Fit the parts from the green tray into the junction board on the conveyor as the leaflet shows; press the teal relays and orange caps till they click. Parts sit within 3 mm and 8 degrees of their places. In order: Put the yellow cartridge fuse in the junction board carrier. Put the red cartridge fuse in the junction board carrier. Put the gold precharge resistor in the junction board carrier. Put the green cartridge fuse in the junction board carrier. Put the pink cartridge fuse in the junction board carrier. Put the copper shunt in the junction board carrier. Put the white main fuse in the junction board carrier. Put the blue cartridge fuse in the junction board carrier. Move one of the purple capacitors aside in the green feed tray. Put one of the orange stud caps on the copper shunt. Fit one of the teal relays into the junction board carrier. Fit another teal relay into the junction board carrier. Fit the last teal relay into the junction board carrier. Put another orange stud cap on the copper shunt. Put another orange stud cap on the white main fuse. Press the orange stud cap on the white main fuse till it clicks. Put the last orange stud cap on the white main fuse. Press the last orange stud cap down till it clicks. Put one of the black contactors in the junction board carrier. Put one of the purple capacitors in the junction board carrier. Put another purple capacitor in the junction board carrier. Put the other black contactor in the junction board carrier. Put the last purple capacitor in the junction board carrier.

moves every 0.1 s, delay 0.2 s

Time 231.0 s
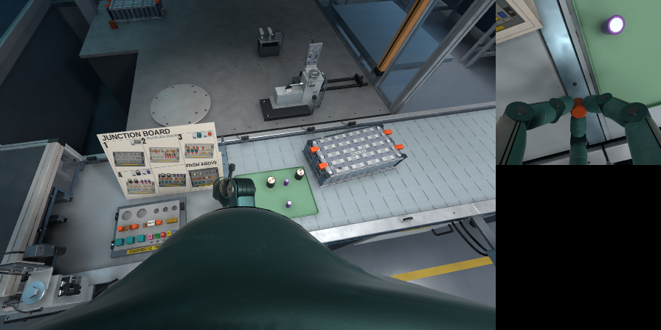C560 R477695315501600500581499441012t500486652i513507652m488507652e500648240

R440500486499482501500
R440500486499482501500
R439500486500482501500
R439500486500482501500
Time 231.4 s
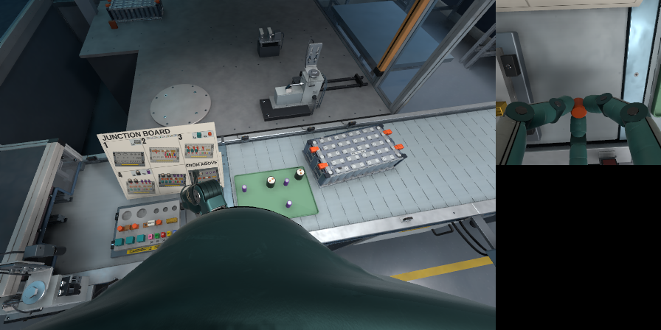C560 R451695309501600500594499465012t500486652i513507652m488507652e498648246

R441500487500482501500
R444500488499483502500
R449500488499484502500
R454500489500486501500
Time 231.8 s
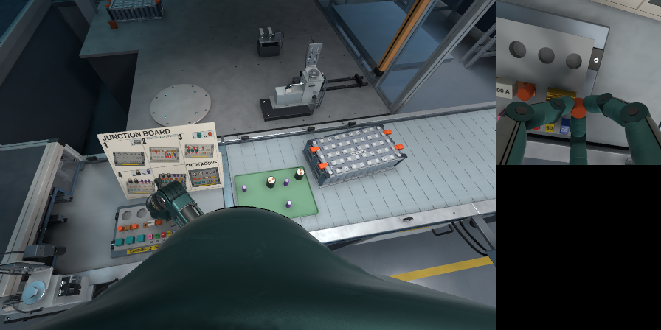C560 R423695302501600500600499494012t500486652i513507652m488507652e489647255

R459500491500488501500
R466500493500490501500
R472501494500492501500
R480504495499494501500
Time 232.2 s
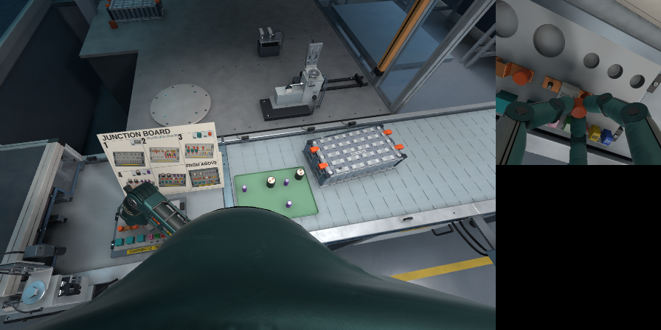C560 R407696299501600501599499511012t500486652i513507652m488507652e478643261

R488507497499496501500
R494506499
hold
hold
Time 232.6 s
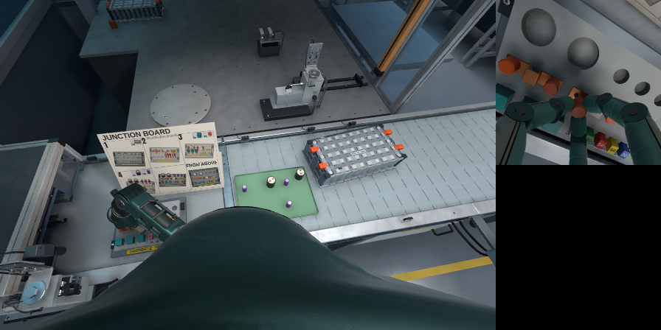C560 R402698297500600500599500516012t500486652i513507652m488507652e473642262

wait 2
R500501500
R500502500
R500502500
R500502500
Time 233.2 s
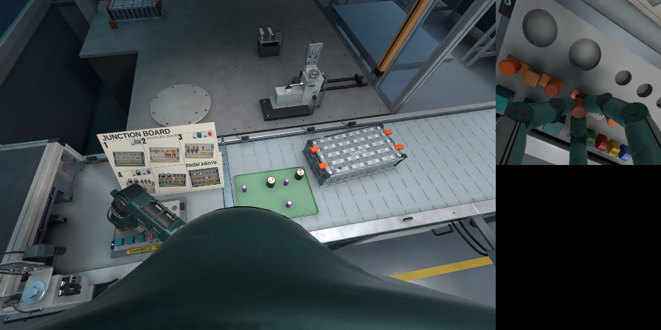C560 R402698297500600500599500516012t500486652i513507652m488507652e473642262

R500502500
R500502500
R500502500
R500502499
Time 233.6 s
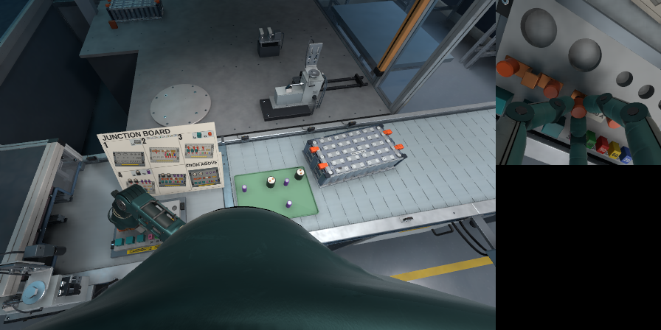C560 R402699297500600500599500516012t500486652i513507652m488507652e473642262

R500502499
R501503500
R501504501
R500505500
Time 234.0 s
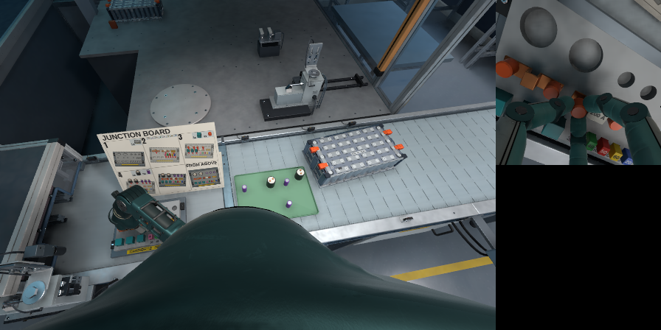C560 R402700297500600500599500516012t500486652i513507652m488507652e473642262

R500504500
hold
hold
hold
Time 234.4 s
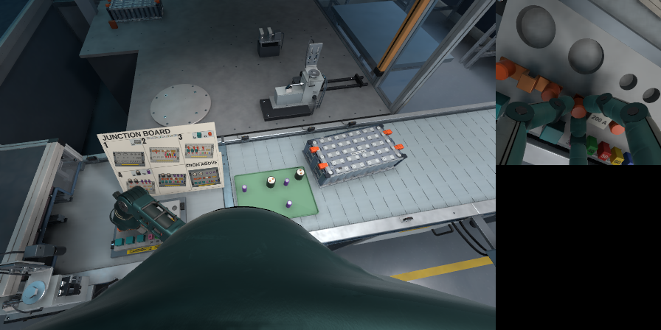C560 R402702297500600500599500516012t500486652i513507652m488507652e473642262

hold
R501500500
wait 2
Rt500506497i490494494m510495494
R501500500500499500500t500502499i497498498m504498498
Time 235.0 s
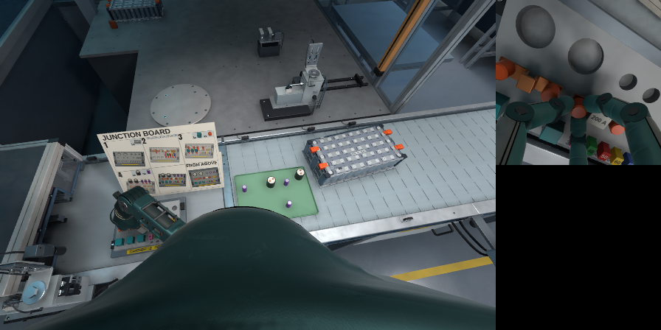C560 R402702297500600500599500516012t500486652i513507652m488507652e473642262

Rt500499500i501500500m499500500
Rt500499500i501501500m499501500
Rt500498500i502501500m498501500
R501498500t500498500i502501500m498501500
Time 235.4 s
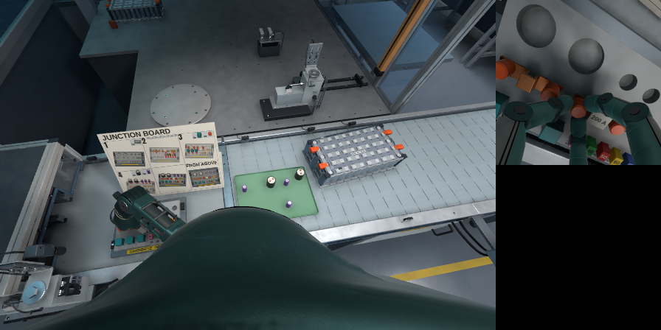C560 R402702297500600500599500517015t500484652i514508652m487508652e473642262

R501495500t500496500i503502500m497502500
R500492500i504502500
R500490500500501500500t500499500m499501500
R500491500m498501500
